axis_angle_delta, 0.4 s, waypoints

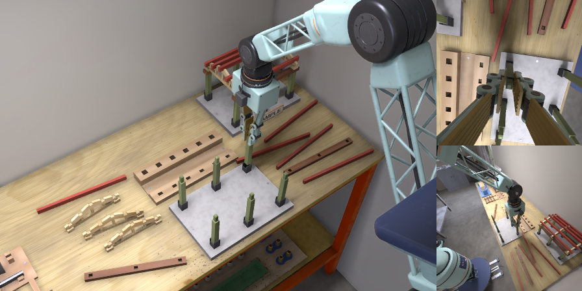R 751 -39 171, 0 0 -100, -100 -1 0, 14. Base. Camera -61 730 1379, 52 -41 -75, -60 -80 3

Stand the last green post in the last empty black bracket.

position: 0.0 0.1 -0.9; rotation: 0.42 -0.91 -0.03 0.1; gripper: 0.0
base: 0.0 0.0 0.0
